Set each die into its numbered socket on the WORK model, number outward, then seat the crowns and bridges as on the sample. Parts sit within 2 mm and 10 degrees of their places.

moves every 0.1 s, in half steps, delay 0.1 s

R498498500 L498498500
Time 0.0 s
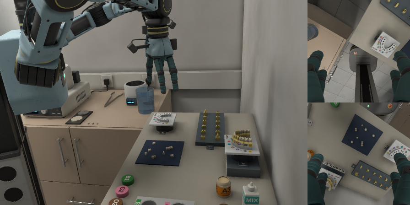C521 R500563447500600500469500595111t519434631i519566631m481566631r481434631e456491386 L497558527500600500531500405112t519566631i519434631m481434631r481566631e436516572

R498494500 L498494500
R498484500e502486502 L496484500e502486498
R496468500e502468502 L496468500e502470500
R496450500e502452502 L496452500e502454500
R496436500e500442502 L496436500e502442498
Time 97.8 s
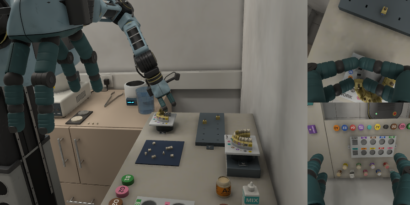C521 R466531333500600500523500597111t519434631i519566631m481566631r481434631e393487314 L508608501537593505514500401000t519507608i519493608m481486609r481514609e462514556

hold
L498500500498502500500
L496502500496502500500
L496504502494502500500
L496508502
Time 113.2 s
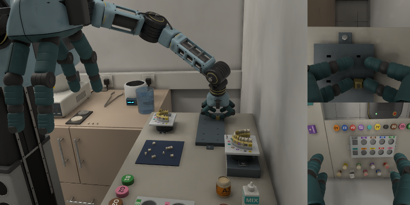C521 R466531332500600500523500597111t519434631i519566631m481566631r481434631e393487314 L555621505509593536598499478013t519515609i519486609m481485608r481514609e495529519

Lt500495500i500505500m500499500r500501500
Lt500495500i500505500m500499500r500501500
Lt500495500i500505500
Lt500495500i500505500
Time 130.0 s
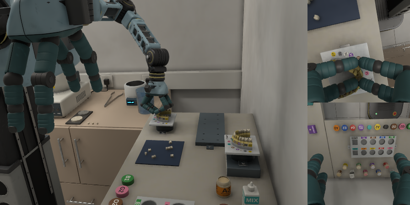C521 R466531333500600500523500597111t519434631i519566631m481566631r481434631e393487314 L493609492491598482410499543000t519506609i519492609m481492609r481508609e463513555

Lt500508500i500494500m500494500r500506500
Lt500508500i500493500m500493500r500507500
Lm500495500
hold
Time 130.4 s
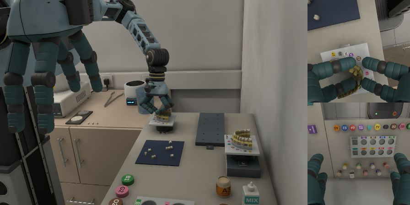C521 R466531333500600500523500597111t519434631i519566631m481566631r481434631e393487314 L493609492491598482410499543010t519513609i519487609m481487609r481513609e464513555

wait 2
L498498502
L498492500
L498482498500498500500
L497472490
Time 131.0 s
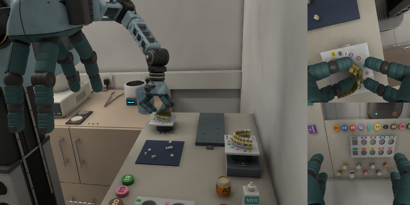C521 R466531333500600500523500597111t519434631i519566631m481566631r481434631e393487314 L493608492491598482410499543015t519516609i519484609m481484609r481515609e463513555

L492470470500492500500
L487476441498486500500
L485484409498476500500
L481492383498466500500
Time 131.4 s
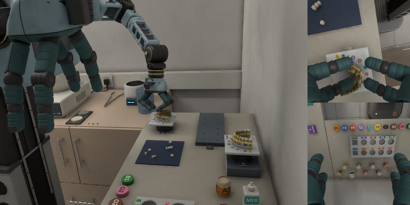C521 R466531333500600500523500597111t519434631i519566631m481566631r481434631e393487314 L492604486492598481408499538015t519516609i519484609m481484609r481515609e466513554

L479502369498458500500
L478512361496452500500
L476530363496452498500
L476552365496456498500
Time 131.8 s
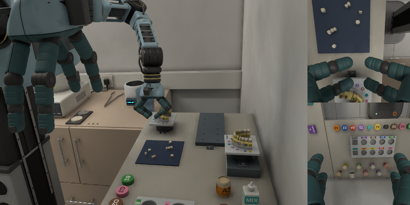C521 R466531333500600500523500597111t519434631i519566631m481566631r481434631e393487314 L489605466496598480401499517015t519516609i519484609m481484609r481515609e482517542

L477568379496466498500
L479576403496476498500
L484566435
L490550465
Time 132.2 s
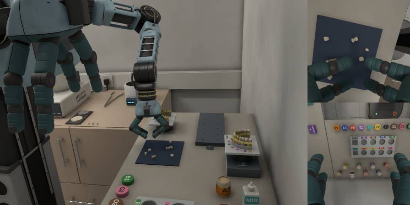C521 R466531332500600500523500597111t519434631i519566631m481566631r481434631e393487314 L487615448500598479400500499015t519516609i519484609m481484609r481515609e491528527

L495532486
hold
hold
L498502502
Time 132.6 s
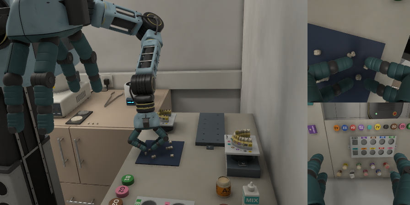C521 R466531332500600500523500597111t519434631i519566631m481566631r481434631e393487314 L486620445501598478400500497015t519516609i519484609m481484609r481515609e491531524

hold
hold
L498504504498498502500
L498508504
L498512504
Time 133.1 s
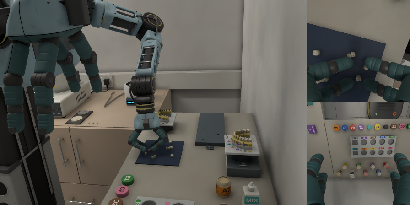C521 R466531332500600500523500597111t519434631i519566631m481566631r481434631e393487314 L486621445501597477400500497015t519516609i519484609m481484609r481515609e491531524

L498514504
L498512502
L500510502
hold
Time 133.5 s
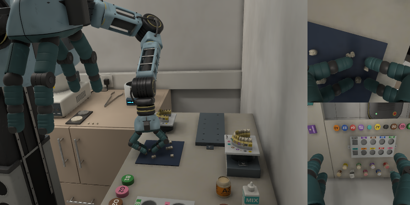C521 R466531332500600500523500597111t519434631i519566631m481566631r481434631e393487314 L486623445500597477400499496015t519516609i519484609m481484609r481515609e491532524

hold
L498500502
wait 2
Lt500495500i500505500m500505500r500495500
hold
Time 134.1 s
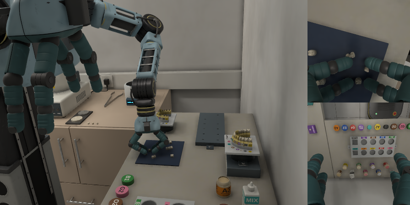C521 R466531332500600500523500597111t519434631i519566631m481566631r481434631e393487314 L486623445500597477400499496013t519515609i519485609m481485609r481515609e491532524

Lt500495500i500505500m500505500r500495500
Lt500495500i500505500m500505500r500495500
Lt500495500i500505500m500505500r500495500
Lt500495500i500505500m500505500r500495500
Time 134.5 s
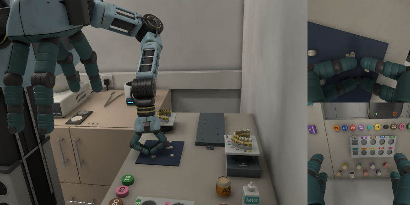C521 R466531332500600500523500597111t519434631i519566631m481566631r481434631e393487314 L486623445500597477400499496002t519509609i519490609m481491609r481509609e491532524

Lt500498500i500503500m500501500r500499500
Lt500500499i500501499m500502498r500498498
Li500501498
L498498502
L498496502
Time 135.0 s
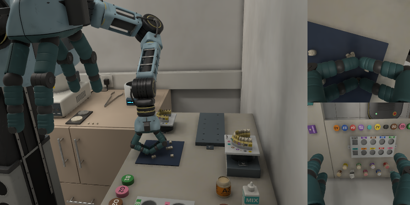C521 R466531332500600500523500597111t519434631i519566631m481566631r481434631e393487314 L486623445500597477400499496000t519507609i519493609m481492609r481508609e491532524

L498492502
hold
hold
hold
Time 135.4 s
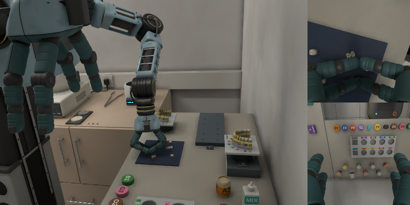C521 R466531332500600500523500597111t519434631i519566631m481566631r481434631e393487314 L486622445500597477400499496000t519507609i519493608m481492609r481508609e491532524

hold
L500492502
L500482502500498500500
L502460506500496500500
L505438514500490500500
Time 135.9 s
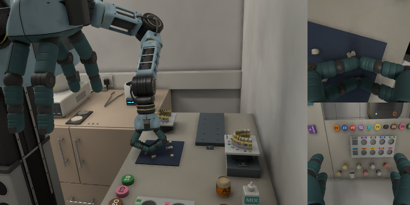C521 R466531332500600500523500597111t519434631i519566631m481566631r481434631e393487314 L486620445500597477400499496000t519507609i519493608m481492609r481508609e491530525

L513420525500480500500
L520410539500468500500
L527422549500458500500
L531438554500452500500
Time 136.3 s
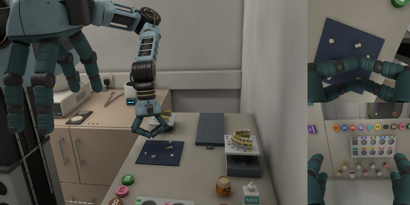C521 R466531332500600500523500597111t519434631i519566631m481566631r481434631e393487314 L489607450504597477402499482000t519507609i519493608m481492609r481508609e488524533

L533462558500450500500
L533480558500448500500
L531492560502448500500
L531496560502448500500
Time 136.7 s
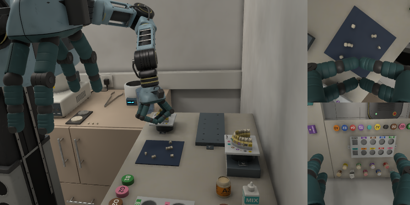C521 R466531333500600500523500597111t519434631i519566631m481566631r481434631e393487314 L494603458509597479409499459000t519507609i519493608m481492609r481508609e483521540

L532498562502448500500
L532500562500448500500
L532500562500448500500
L532500562500448500500
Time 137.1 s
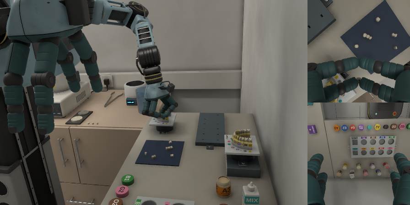C521 R466531333500600500523500597111t519434631i519566631m481566631r481434631e393487314 L499603467514597482424499435000t519507609i519493608m481492609r481508609e477520545

L532500562500450500500
L530500562500450500500
L527500561500450500500
L525500559502448498500
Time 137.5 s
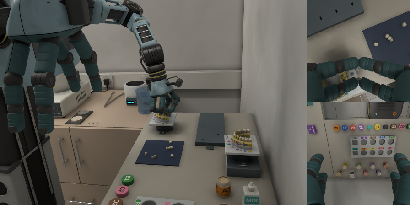C521 R466531333500600500523500597111t519434631i519566631m481566631r481434631e393487314 L505603478518597487448498415000t519507609i519493608m481492609r481508609e471517551

L521500549502450498500
L514504537502456498500
L507512522500468500500e504500496
L503520512500480500500e510498495
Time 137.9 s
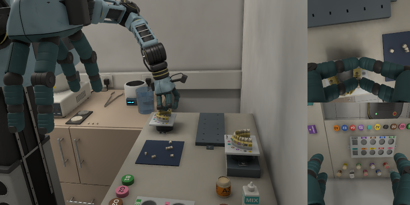C521 R466531333500600500523500597111t519434631i519566631m481566631r481434631e393487314 L508603485521597492469499405000t519507609i519493608m481492609r481508609e468517552

L500520504500490500500e510504493
L500516502e508504496
hold
hold
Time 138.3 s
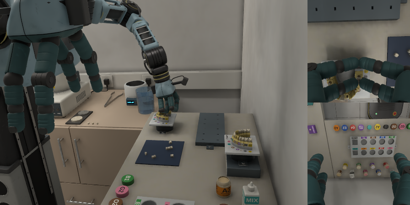C521 R466531333500600500523500597111t519434631i519566631m481566631r481434631e393487314 L508606485522597493475499403000t519507609i519493608m481492609r481508609e470517551

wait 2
L498500500
L498502500500498500500
L498504500
L498506500
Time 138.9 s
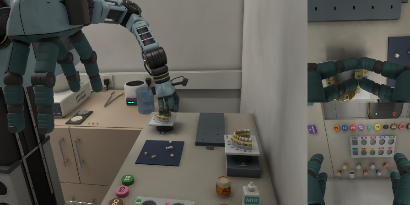C521 R466531333500600500523500597111t519434631i519566631m481566631r481434631e393487314 L508607485522597494475499403000t519507609i519493608m481492609r481508609e470517551

L498508500
L498508500
L498506500
L498504500
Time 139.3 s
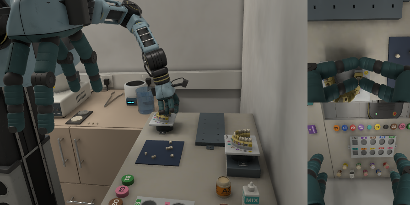C521 R466531333500600500523500597111t519434631i519566631m481566631r481434631e393487314 L508608485522597494476499403000t519507609i519493608m481492609r481508609e470518551

hold
hold
hold
hold
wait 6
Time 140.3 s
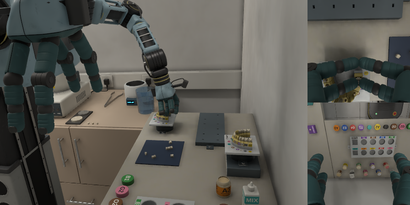C521 R466531333500600500523500597111t519434631i519566631m481566631r481434631e393487314 L508608485522597494476499403000t519507609i519493608m481492609r481508609e471518551

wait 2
Lt500502500i500498500m500500499r500501499
Lt500506501i500494501m500496500r500505500
Lt500508501i500492501m500493500r500507501
Lm500493500
Lr500504500
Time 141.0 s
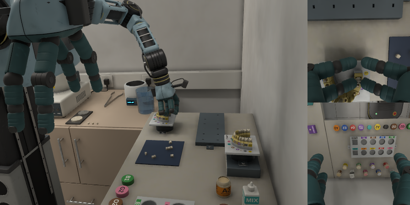C521 R466531333500600500523500597111t519434631i519566631m481566631r481434631e393487314 L508608485522597494476499403007t519512609i519488609m481489609r481512609e471518551

Lm500498500
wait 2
L498494500
L498488500
L500478496500502500500
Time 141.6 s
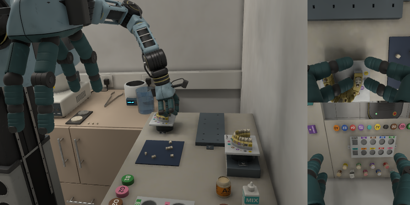C521 R466531333500600500523500597111t519434631i519566631m481566631r481434631e393487314 L508608485522597494476499403014t519515610i519485609m481484609r481516609e471518551

L499472488500508500500
L498476470500520500500
L497482450500532500500
L498490434500542500500
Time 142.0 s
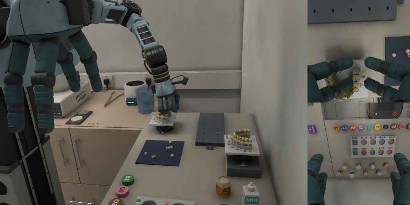C521 R466531333500600500523500597111t519434631i519566631m481566631r481434631e393487314 L508604482521597492470499405014t519515610i519485609m481484609r481516609e472517550

L498498426500548500500
L498510420500550500500
L496526420500552500500
L496548420500552498500
